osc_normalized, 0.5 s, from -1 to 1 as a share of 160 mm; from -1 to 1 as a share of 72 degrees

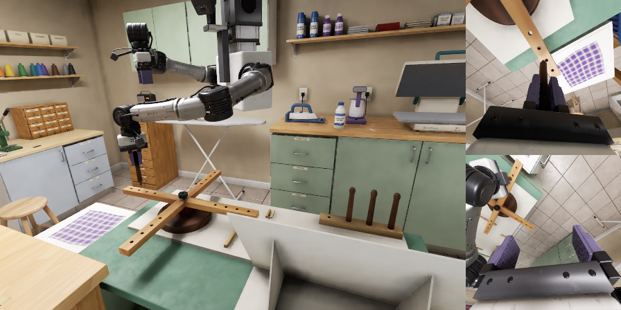R 508 99 497, 0 0 -100, 0 -100 0, 94. L 605 245 214, 0 0 -100, 100 -2 0, 15. Base. Camera 657 1183 520, -41 -85 -33, -89 45 -4

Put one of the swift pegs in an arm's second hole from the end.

[0.000, 0.000, 0.000, 0.000, 0.000, 0.000, -1.00, 0.054, -0.039, -0.070, 0.000, 0.000, 0.000, 1.00, 0.000, 0.000, 0.000]
